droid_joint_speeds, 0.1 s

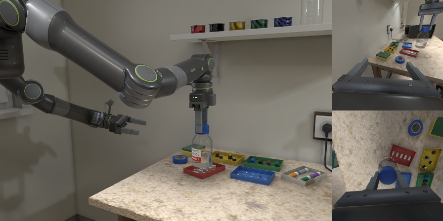R joints 22 50 77 47 -103 79, 497 -535 903, -1 0 -100, 99 12 -1, 46. L joints 41 -16 26 92 -45 57, 621 -179 842, 38 -91 -17, -92 -36 -13, 110. Torso joints 764. Camera -387 -962 1122, 83 53 -16, 54 -84 -2

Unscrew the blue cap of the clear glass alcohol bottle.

[0.39, -0.51, -0.10, -0.48, -0.18, 0.74, 0.67, -0.05, 0.02, -0.11, 0.28, 0.17, 0.09, 0.00, 0.001]
